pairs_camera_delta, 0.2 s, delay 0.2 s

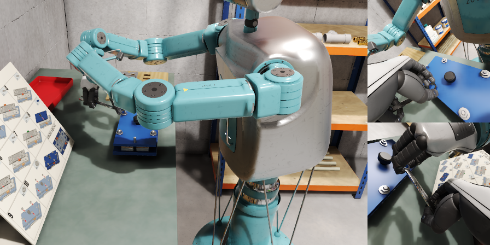R -296 -50 1202, -5 87 49, -8 48 -87, 0, tips 17 39 106, 19 51 108, 7 44 68. L -196 -45 1151, 11 90 43, -37 44 -82, 15, tips 15 -32 124, 24 -62 125, 6 -62 125. Base. Camera 635, 5 -87 -49

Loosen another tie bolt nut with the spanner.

R: position x=+18 y=+6 z=-6 rotation rx=-1.1 ry=+14.5 rz=+7.8 grip=+1 thumb thumb_x=+0 thumb_y=+2 thumb_z=-1 index index_x=+0 index_y=-2 index_z=-1 middle middle_x=+0 middle_y=+0 middle_z=+0 | L: position x=+1 y=+20 z=-28 rotation rx=-0.5 ry=+14.0 rz=+8.7 grip=-15 thumb thumb_x=+0 thumb_y=-5 thumb_z=-1 index index_x=+0 index_y=+1 index_z=+0 middle middle_x=+0 middle_y=+2 middle_z=-1 | base forward=+0 left=+0 turn_left=+0.0
